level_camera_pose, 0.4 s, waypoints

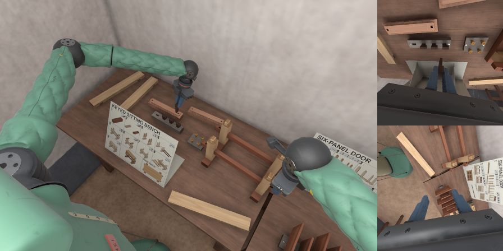R 267 662 240, 10 99 10, 70 -14 70, 58. L -60 965 774, -27 94 -21, 65 2 -76, 12. Base. Camera 1193, -1 83 55, 100 1 0
R567665310510599510570486570058 L485741443473594479565502424012 B500500500

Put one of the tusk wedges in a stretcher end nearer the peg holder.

L500742437486594469592501461000
